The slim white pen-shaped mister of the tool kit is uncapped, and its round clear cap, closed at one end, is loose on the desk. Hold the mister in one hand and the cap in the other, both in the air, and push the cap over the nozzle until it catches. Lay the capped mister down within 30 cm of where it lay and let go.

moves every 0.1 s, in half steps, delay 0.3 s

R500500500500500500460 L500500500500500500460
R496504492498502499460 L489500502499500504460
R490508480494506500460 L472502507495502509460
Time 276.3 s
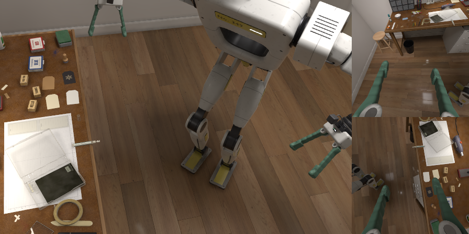C551 R450763571495592460405483473124e469679674 L626765429433567468481527595124e735738491

R480516459487512500460 L445504513488504515460
R470522439481518500460 L418504518483506524460
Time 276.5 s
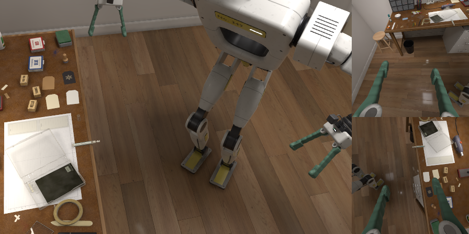C551 R450763570495591460405483473120e469679674 L626765429433567468481527594124e735738491

R467526431479520499460 L406504520482508528460
R469526432479520499470 L411502520484508528460
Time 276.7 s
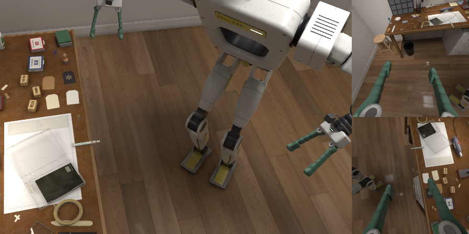C551 R449764568494591458405483476101e467680673 L623765430431565467481528594110e735739491

R472524435479518499500 L419502519484506526500
R473520444481516500500 L431502516486504523500
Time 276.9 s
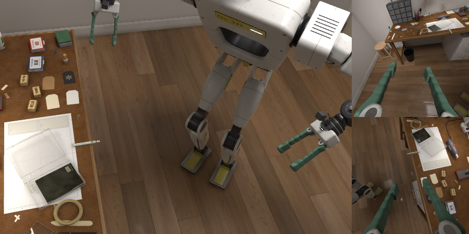C551 R445767560491587451403482485065e462684671 L611766432424554465480533592075e735742492

R477516452483516500500 L437500516486504521500e484532490
R478516452485514501500 L440500515488506521500
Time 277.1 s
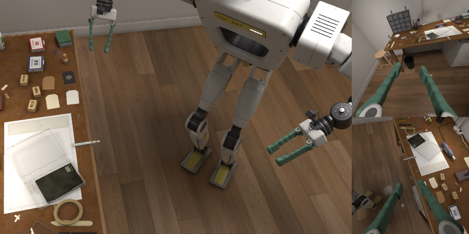C551 R443770554489584447402482492044e457689668 L604767434419547464480536591053e734744491

R477518452485514501500 L438502514489506519500
R474520447483516500500 L432504514490508516500
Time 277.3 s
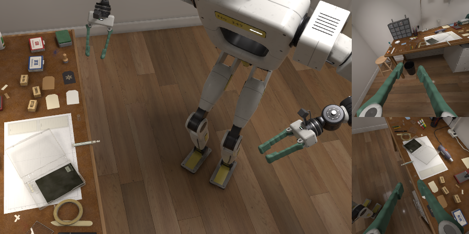C551 R439773547485579441402482501042e453693666 L594767436415537463478540589042e732746490

R472520446481516500500 L426502517491510514500
R471520443481516500500 L424502518493512508500e427592485
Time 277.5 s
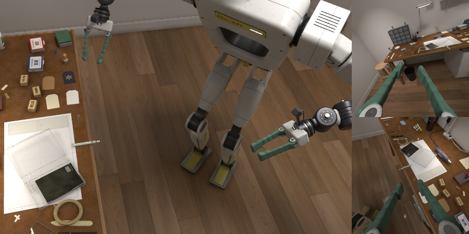C551 R437774541482576437402483507042e450697663 L588767437412529463477542588042e730751489

R472522440481518500500 L418502522496516501500e419570465
R469524436478520501500 L414500523499518497500
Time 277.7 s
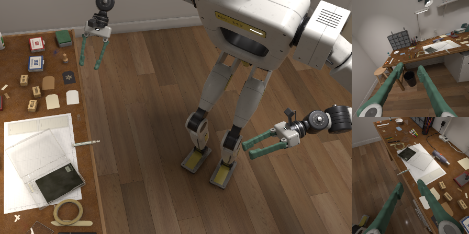C551 R434777535478572434402484514042e447702660 L580767439409522465477544587042e725761487

R467526431477520500500 L410500522499520496500
R464526428477522500500 L407502523500520494500
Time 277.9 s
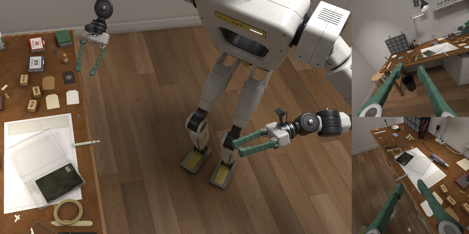C551 R431779529474567430403485521042e443707657 L571768441407520469481545587042e717771486

R462526426477522500500 L402502525501522492500
R466526427475524500500 L398502526501524492500
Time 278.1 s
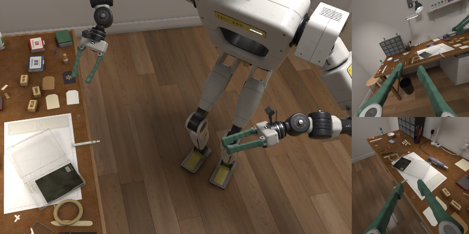C551 R427782521469561427405488530042e440714652 L561768443405520475487546588042e707777480

R476524435479526499500 L398502526501524492500
R491520446486528497500 L398502526501522492500
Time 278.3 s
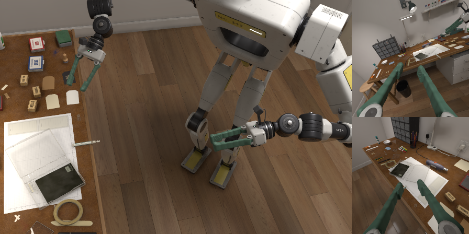C551 R424784515465557426407490536042e437722647 L553768445404522481493546588042e696780474

R514510460493530495500e495568430 L398502526501522492500
R530504474499530496500 L407502525500522494500
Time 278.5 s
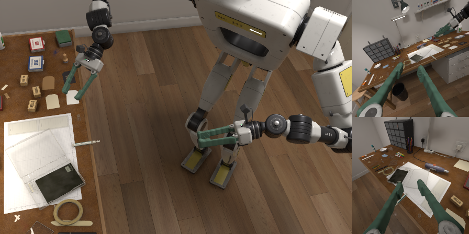C551 R420788505457549425412496548042e435731641 L539768449404525492505546588042e684781467

R529500485503522499500 L433502517499516496500
R520500492503514499500 L458502511499508496500
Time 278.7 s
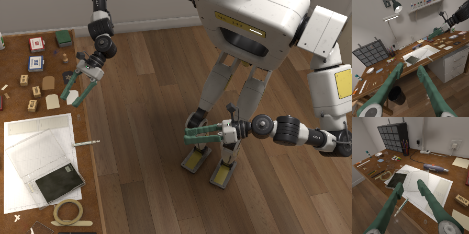C551 R420790500449547428418499557042e435740634 L527768452404528500513546588042e671780462

R515498494501510498500 L470500508499506496500
R516500491503510499500e511548451 L470500508501506498500
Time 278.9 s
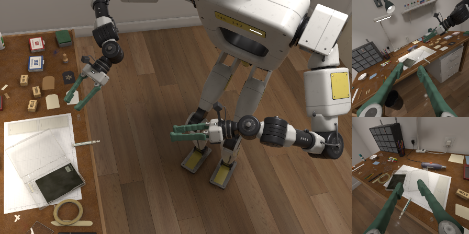C551 R423791497443548433424500565042e434747626 L517768454405530508521546586042e659779458

R517502489503510499500e525572441 L468500506501506498500
R511502493503512499500e534588438 L468502506499506497500
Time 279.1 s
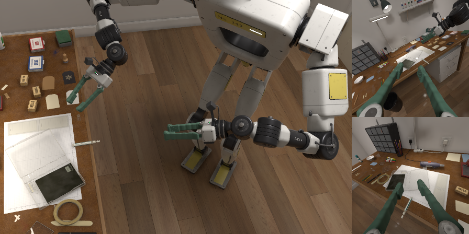C551 R425790497440549436427500569042e435750621 L513769455406532510525546586042e653777456

R513492486500508500500e553600434 L472500507499506497500
R517484476497506501500 L477500507501506498500
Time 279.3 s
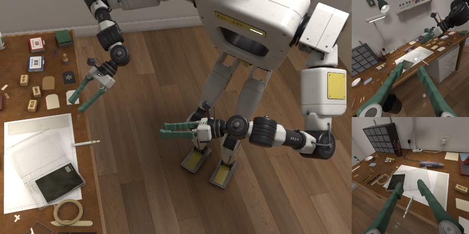C551 R427790495438549439430500571042e436755616 L509769456406532513527545585042e649776455

R512492485500508500500 L477500505501506498500
R503508503503510499500e612620435 L477500505501504498500
